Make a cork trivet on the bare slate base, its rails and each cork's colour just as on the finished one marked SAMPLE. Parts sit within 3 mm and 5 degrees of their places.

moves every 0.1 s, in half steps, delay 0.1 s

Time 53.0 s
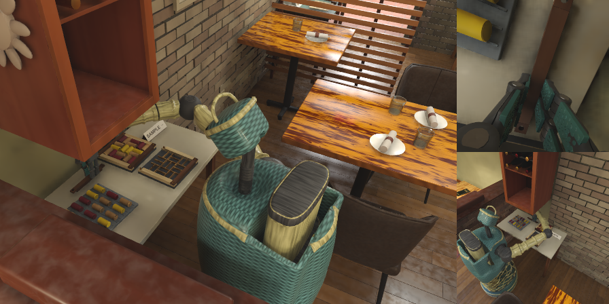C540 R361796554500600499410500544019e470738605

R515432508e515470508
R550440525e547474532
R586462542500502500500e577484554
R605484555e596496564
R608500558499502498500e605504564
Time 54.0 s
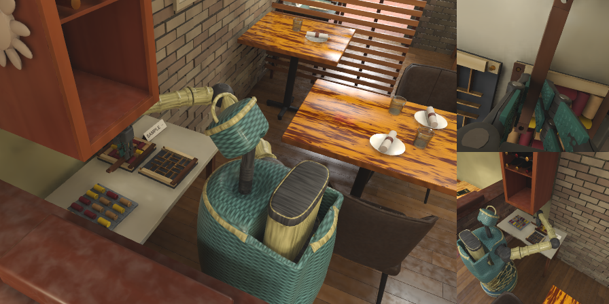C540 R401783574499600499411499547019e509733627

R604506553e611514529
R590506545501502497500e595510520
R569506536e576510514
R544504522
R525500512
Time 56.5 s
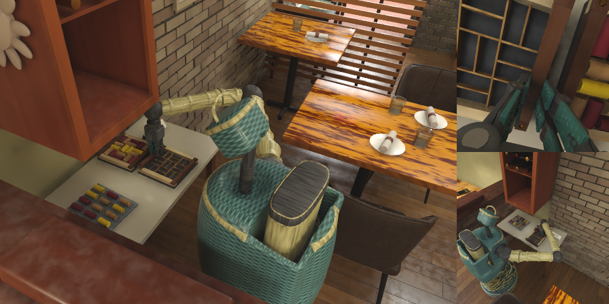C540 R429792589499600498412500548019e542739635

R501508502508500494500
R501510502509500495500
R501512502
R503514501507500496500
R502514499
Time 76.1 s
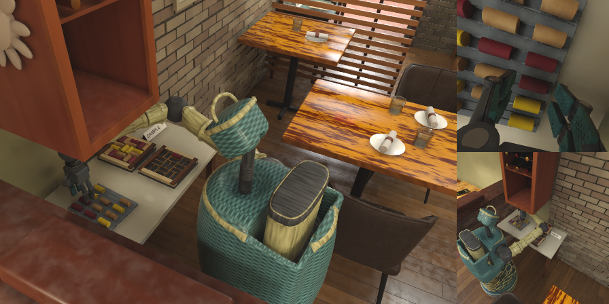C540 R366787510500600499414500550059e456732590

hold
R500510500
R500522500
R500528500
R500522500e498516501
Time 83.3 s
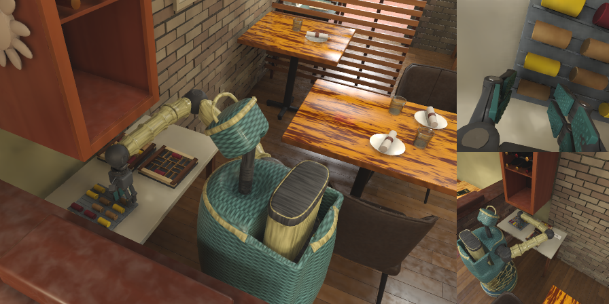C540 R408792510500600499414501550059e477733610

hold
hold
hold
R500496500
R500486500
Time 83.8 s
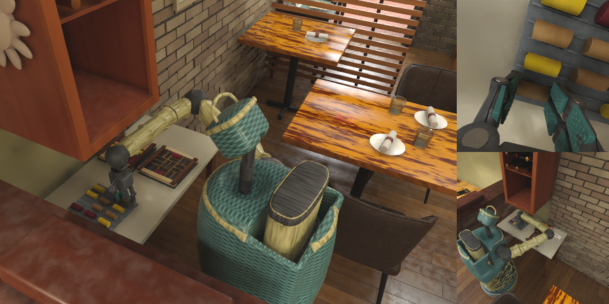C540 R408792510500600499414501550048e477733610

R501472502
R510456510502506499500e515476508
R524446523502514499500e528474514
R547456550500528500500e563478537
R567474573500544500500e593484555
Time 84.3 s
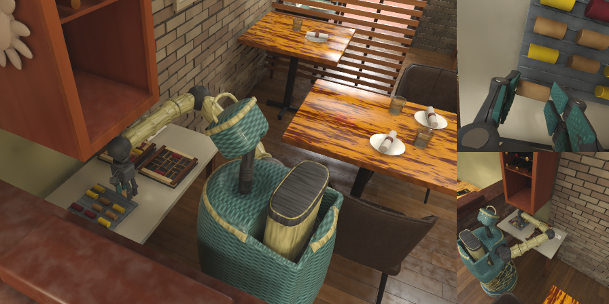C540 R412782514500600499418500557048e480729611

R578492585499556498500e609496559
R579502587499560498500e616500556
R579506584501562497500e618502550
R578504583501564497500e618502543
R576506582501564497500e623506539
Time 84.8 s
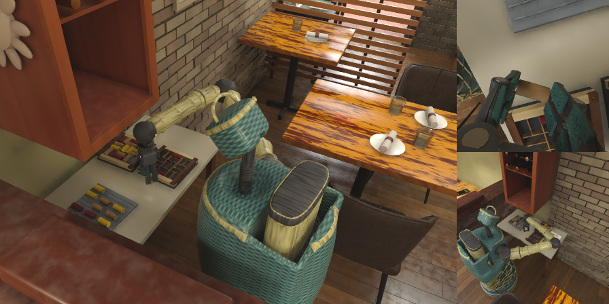C540 R433781537500600499458501591048e510727626

R574508583501562497500e623510531
R574506583502562499500e627512525
R577504584502562499500e633516519
R579504584501560497500e636520513
R577506584501558497500e632518504
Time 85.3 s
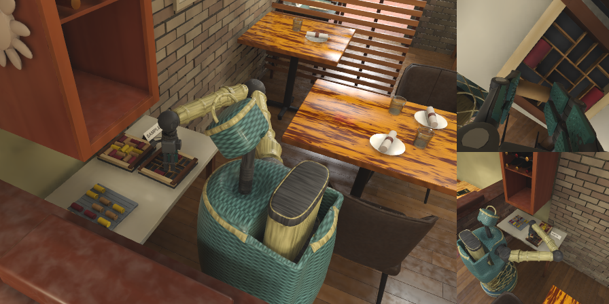C540 R453782559499600499516501599048e544730634

R565506570502546499500e610518498
R549502553502534499500e584516496
R532502535501520497500e553514497
R518502520501510497500
R506502508
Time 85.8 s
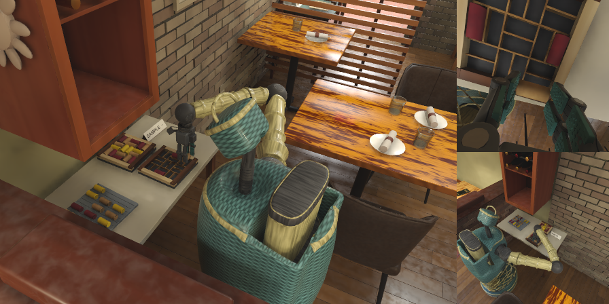C540 R467783574500600499547501588048e571735634

R501500502500502500500
hold
hold
R500514500
R498528501
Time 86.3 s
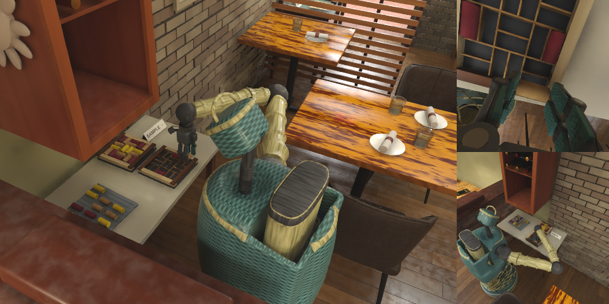C540 R468784575500600499548501588048e573735633

R498530501
R500526500
R501520497
R499514498
R500508500
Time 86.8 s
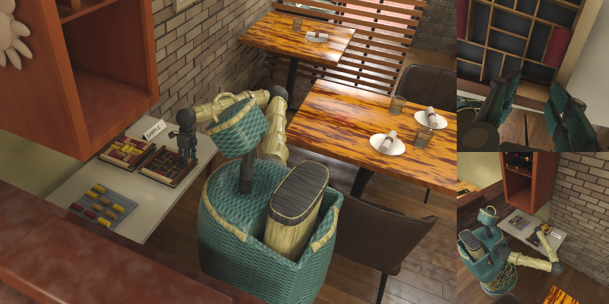C540 R468791575500600499548501588048e573737634

R500504500500502500510
R500500500500502500506
R499498498500500500500
hold
hold
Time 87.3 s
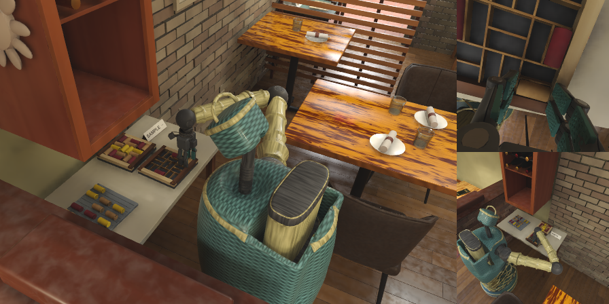C540 R468792576500600499549501587054e573738634

R500486500
R497474495500498500500
R479466477500490500500
R456466460500482500505e430478506
R431478439500472500500e391476504
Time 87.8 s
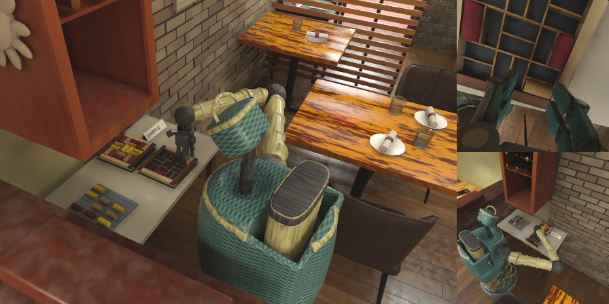C540 R465786572500600499544501590054e570735634

R416492425500464500500e367478501
R410500417500458500500e356480493
R410502417500456500500e358484485
R410502417501454502500e361488477
R410502417499454503500e366494470
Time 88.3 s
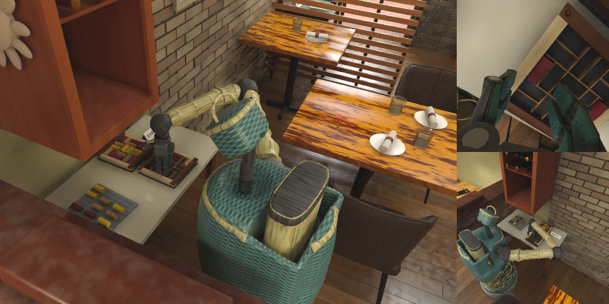C540 R442784552501600500509500600059e535729633

R410502417498452501500e368494462
R410504417498450501500e374494456
R410504417499452503500e381500452
R410504417499452503500e381504444
R409502419501452502500e389502442
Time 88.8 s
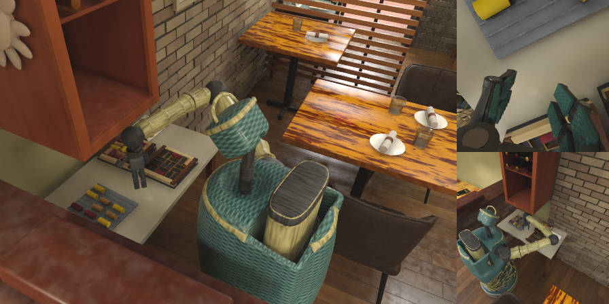C540 R418785529501600499465501594059e499727622

R409502419501452502500e393506435
R408502418499454503500e401508433
R408504418499454503500e404508427
R411504418499458503500e409510424
R414502421499462503500e419508425
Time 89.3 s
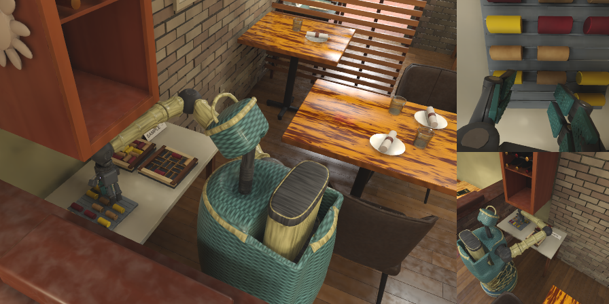C540 R393786507501600500428501569059e470729603

R427502435499468503500e435506435
R441502450501476502500e451506447
R462502468499486503500
R479502482499492503500
R491500496
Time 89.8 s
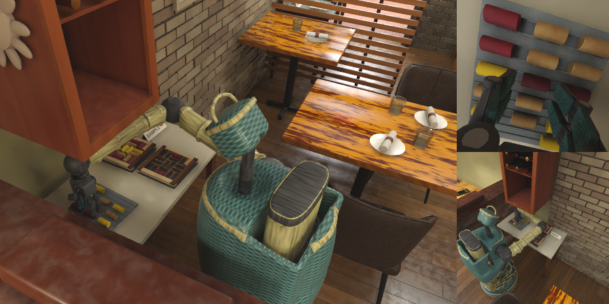C540 R377787492501600499414501551059e453730587

hold
hold
R500500500
R499502498
R501512497
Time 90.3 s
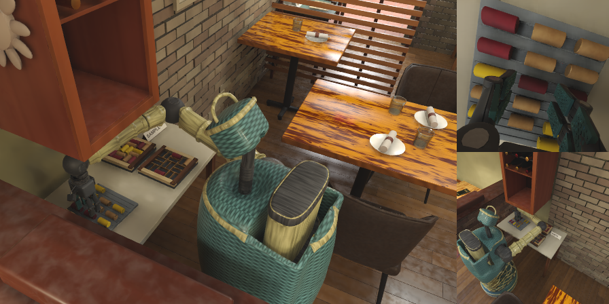C540 R377786492500600499414500551059e453730586

R502522499
R500526500e499516503
R500522500e499516503
R500514500e498512501
R500506500500500500480
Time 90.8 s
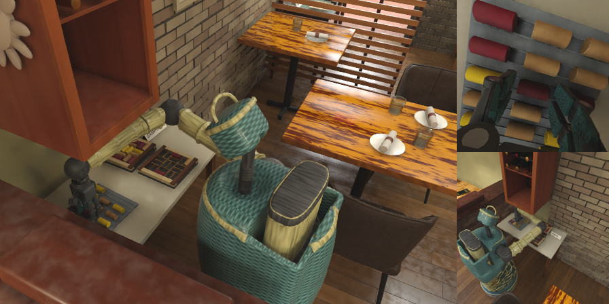C540 R377792492500600499414500551059e452733586

hold
hold
hold
R502498499
R500486500
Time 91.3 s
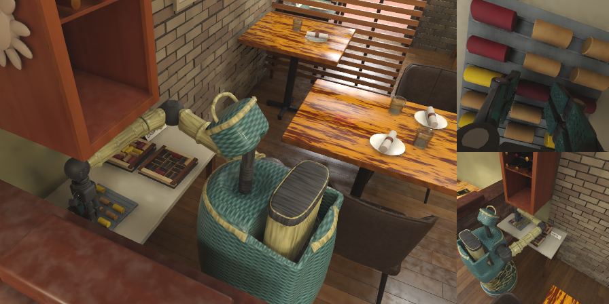C540 R377793492500600499414500551048e452734586

R501472502
R508452511500504500500e511476508
R517442527500508500500e522474520
R536454558500520500500e545478546
R554474587500534500500e569484570
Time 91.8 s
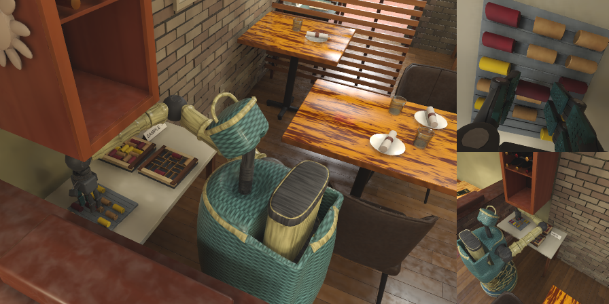C540 R379782496500600499416500555048e455729588

R561490601499542498500e584490580
R562498603499544498500e586496576
R562504603501546497500e589502573
R562506603501548497500e593500568
R562506603499550498500e598500563
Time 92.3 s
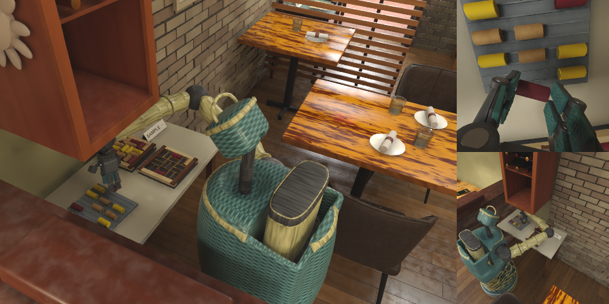C540 R396780523499600499444500583048e477727609

R562504603499550498500e599502558
R562504603502552499500e602504554
R562504603502552499500e602504547
R562504603501550497500e605508543
R562504603499550498500e609508539
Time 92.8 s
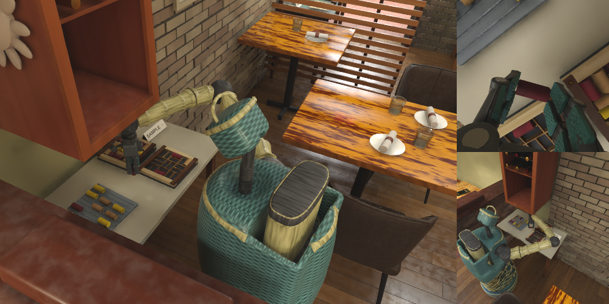C540 R413782551499600499489501599048e505727624

R562506603500548500500e611508533
R561504601502546499500e605512527
R560502599501544497500e600514521
R559504598501542497500e597512516
R551504582502534499500e583508510
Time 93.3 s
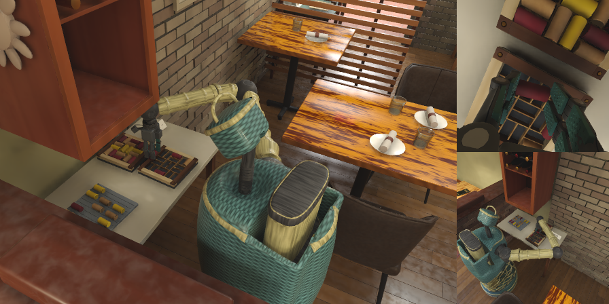C540 R429783579499600499533501595048e535731633

R539502563502524499500e562506505
R524500540502514499500e538504502
R512500523502508499500
R505500509
hold
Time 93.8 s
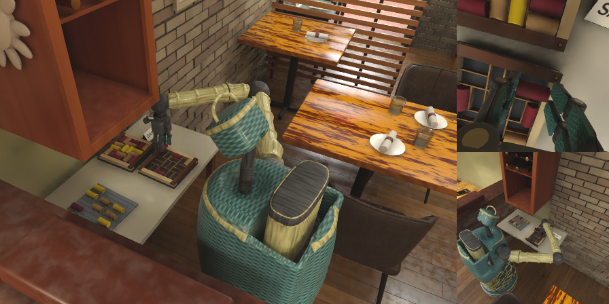C540 R437783592500600500548501588048e550732635

hold
R499514498
R499528498
R499532498
R499528498
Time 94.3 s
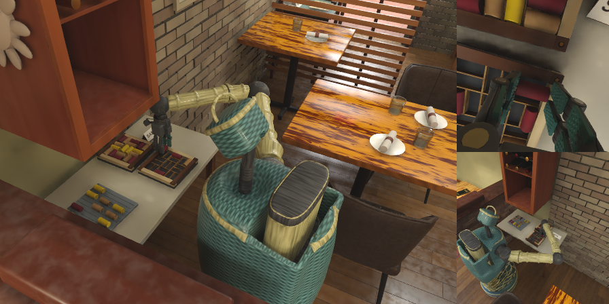C540 R437787592500600500548500588048e550733635

R499520498
R500514500
R500508500
R499504498500500500510e501510502
R499500498500500500506
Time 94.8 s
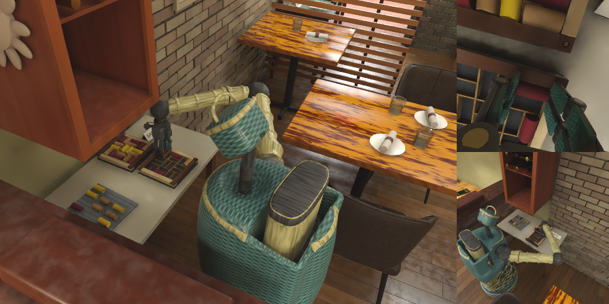C540 R437792592500600500548500588048e550735635

hold
hold
R499496498
R499486498
R497474495500498500500
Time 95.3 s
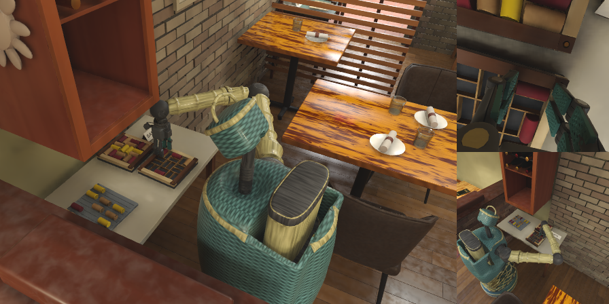C540 R437791592500600500548500588054e550736635

R483466477500490500500
R464466458500482500505
R443478433500472500500e420484491
R430490417500464500500e397490485
R425500411500460500500e390496482
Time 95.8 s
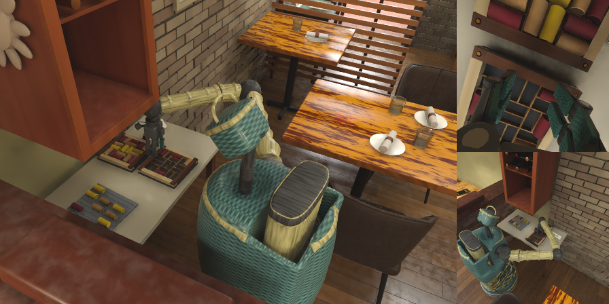C540 R428784581500600499533501594059e539731634

R424500409500456500500e389494475
R426504408500454500500e391492470
R424504409500454500500e393496466
R424502409498452501500e395500461
R425502411499452503500e396498454
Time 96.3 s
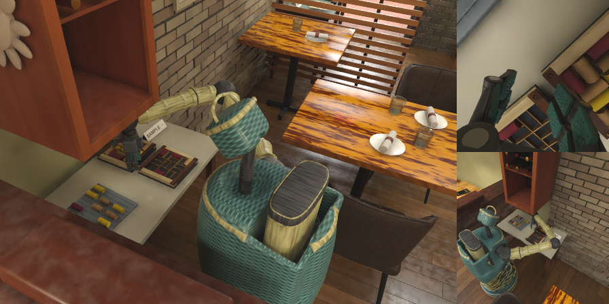C540 R407785557501600500491501600059e509729626

R425502411499452503500e402502453
R424502409499452503500e401506447
R424504409500452500500e403504441
R425504411501452502500e407502436
R425502411499454503500e412504434
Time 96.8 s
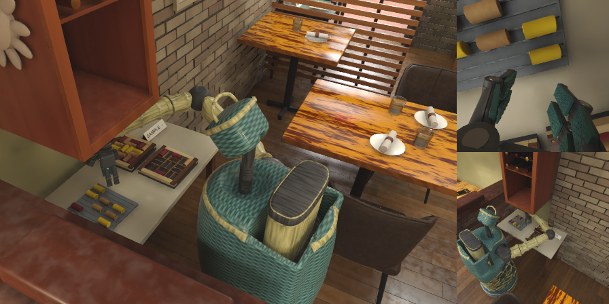C540 R387786532501600499448501585059e481730612

R425502411499456503500e414506428
R425502411501458502500e415508423
R428502412501460502500e422510422
R440502426499468503500e439504433
R453502446499478503500e455500447
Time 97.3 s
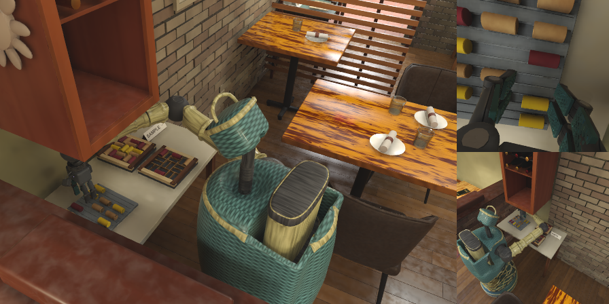C540 R367786508501600500419501558059e457731591

R469500467499486503500e473502467
R483500482e486500483
R494500492500498500500e494504492
Re499502498
hold
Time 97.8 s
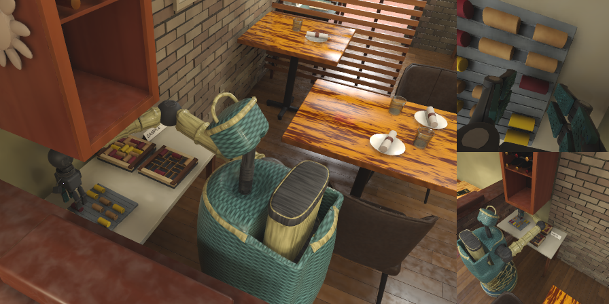C540 R361787501501600499414501550059e450732582

hold
R499510503
R498522501
R500526500
R499522498
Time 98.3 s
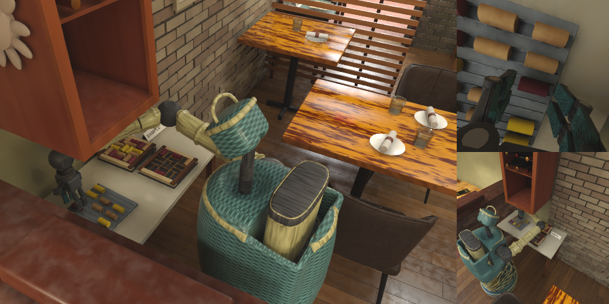C540 R361790501501600500414501551059e450733582

R500514500
R500508500501500502480e499514503
Re502508504
hold
hold
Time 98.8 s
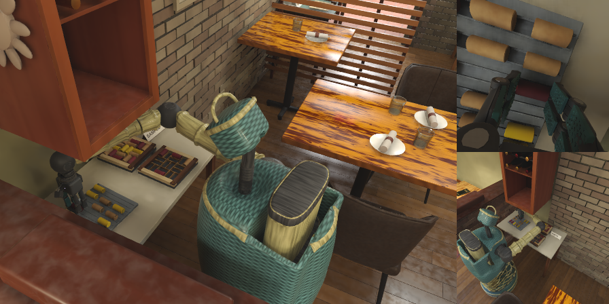C540 R361793501499600500414500551048e449735583

hold
R500488500
R503472501
R514452506500504500500e513476511
R531442515500510500500e525472525
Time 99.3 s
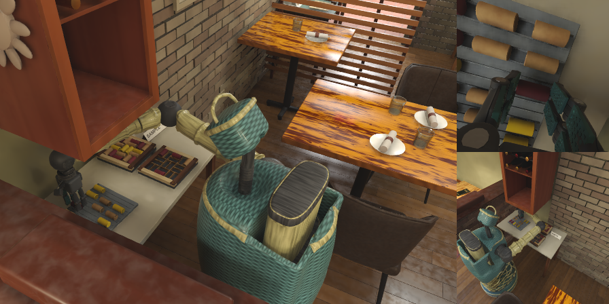C540 R361789501500600500414500551048e450733583

R561452533497524499500e544474549
R590474549499538498500e565482570
R605490557499546498500e579488580
R608500558499550498500e586488579
R608504558499554498500e588492575
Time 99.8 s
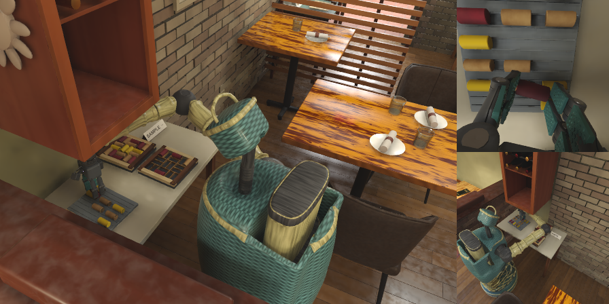C540 R382780513498600499433499575048e464727597

R608506558499556498500e589494568
R608506558498556496500e593494564
R610506557500558496500e598494561
R611506559501558497500e603494556
R609506559499558498500e611496554
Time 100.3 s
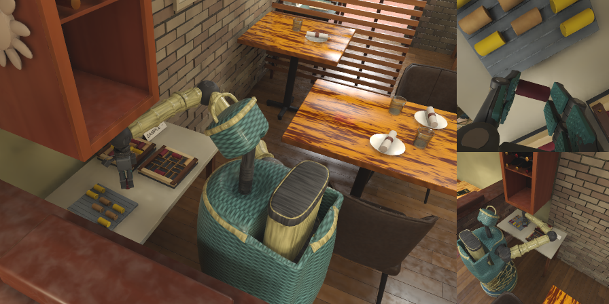C540 R411781528499600500480500598048e490725616

R608504558499556498500e615498549
R608504558499554498500e618502543
R607506556501552497500e621506539
R605506555500548496500e622508532
R588504546498538496500e608510524
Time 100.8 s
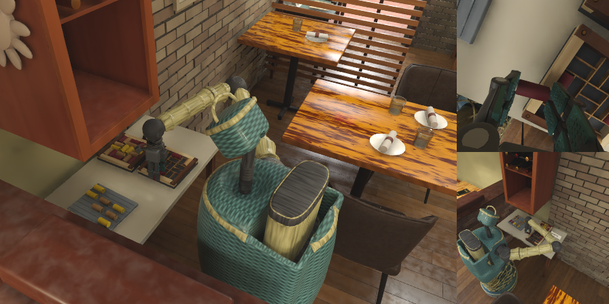C540 R440783544499600500530501595048e522725629

R567502537499528498500e588510516
R545502524501518497500
R525502514501510497500
hold
R503500501
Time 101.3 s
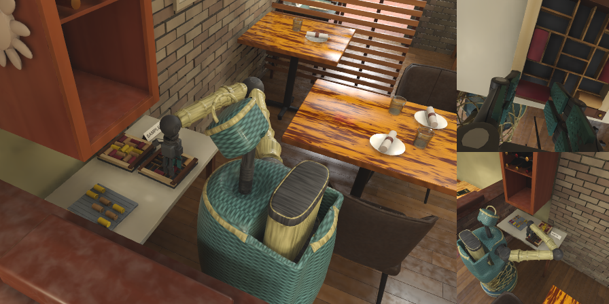C540 R454783551500600499548501588048e542727633

hold
hold
R501514497
R503528496
R502532499
R502528499e503518505
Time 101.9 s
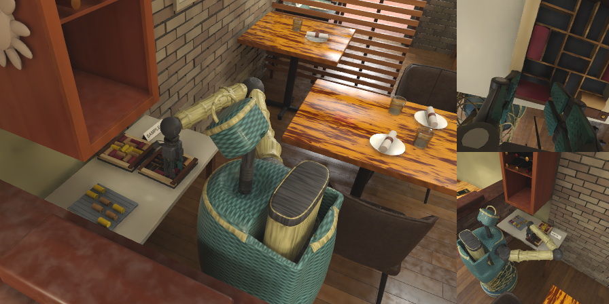C540 R455786551500600499548500588048e542728633

R500522500e499518503
R500514500
R501508497
R501504497501500502510
R500502500500500500506
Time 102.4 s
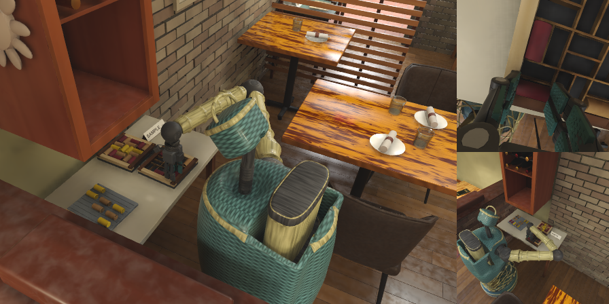C540 R455791551500600499548501588048e542731634

hold
hold
R499498498
R499488498
R496476497500498500500
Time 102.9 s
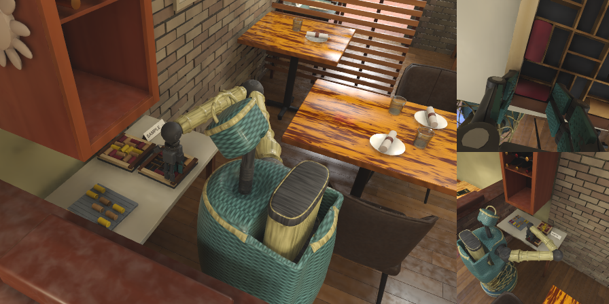C540 R455792551500600499548501588054e542731634

R479468486500488500500
R458468473500474500505e442482490
R433478459500460500500e409486483
R418492449500450500500e390490477
R413500447500444500500e387494472
